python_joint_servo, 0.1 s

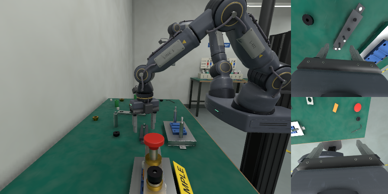R joints -2 7 12 100 -21 80 19, 391 -213 314, 0 0 -100, 0 -100 0, 110. L joints 8 51 3 79 -29 52 -52, 562 252 53, 0 0 -100, -90 -43 0, 68. Torso joints 507. Base. Camera 540 787 314, 3 -97 -23, -100 -4 1
right.servo_j([-0.039, 0.117, 0.214, 1.741, -0.370, 1.390, 0.339])
right.gripper.move(0.110)
left.servo_j([0.131, 0.884, 0.056, 1.375, -0.500, 0.908, -0.904])
left.gripper.move(0.068)
torso.move(0.507)
base.move(0.000, 0.000, 0.000)

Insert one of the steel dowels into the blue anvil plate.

left.servo_j([0.129, 0.883, 0.056, 1.376, -0.500, 0.909, -0.903])
left.gripper.move(0.028)
